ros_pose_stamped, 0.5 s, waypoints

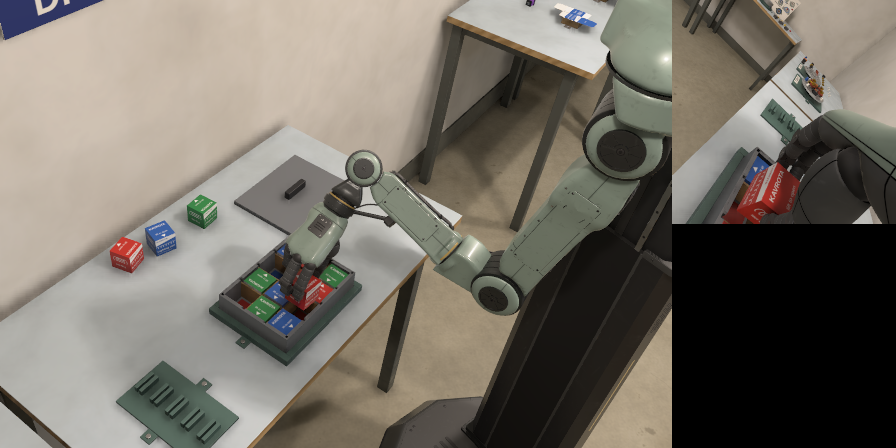R 372 -363 122, 15 -10 -98, 96 27 12, 45, tips 20 23 148, 31 87 150, 8 87 150, -13 51 68. Base. Camera 987 362 1189, -50 -53 -69, -78 62 9
pose: {position: {x: 0.3717, y: -0.3629, z: 0.1223}, orientation: {x: 0.606, y: 0.790, z: 0.006, w: 0.091}}
gripper: {position: 0.0450}
thumb: {thumb_x: 0.0195, thumb_y: 0.0227, thumb_z: 0.1484}
index: {index_x: 0.0308, index_y: 0.0869, index_z: 0.1498}
middle: {middle_x: 0.0078, middle_y: 0.0869, middle_z: 0.1500}
ring: {ring_x: -0.0134, ring_y: 0.0507, ring_z: 0.0677}
base: {forward: 0.0000, left: 0.0000, turn_left: 0.000}

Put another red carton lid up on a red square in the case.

pose: {position: {x: 0.3715, y: -0.3630, z: 0.1005}, orientation: {x: 0.599, y: 0.795, z: 0.014, w: 0.096}}
gripper: {position: 0.0301}
thumb: {thumb_x: 0.0200, thumb_y: 0.0329, thumb_z: 0.1470}
index: {index_x: 0.0304, index_y: 0.0818, index_z: 0.1490}
middle: {middle_x: 0.0080, middle_y: 0.0825, middle_z: 0.1485}
ring: {ring_x: -0.0134, ring_y: 0.0507, ring_z: 0.0676}
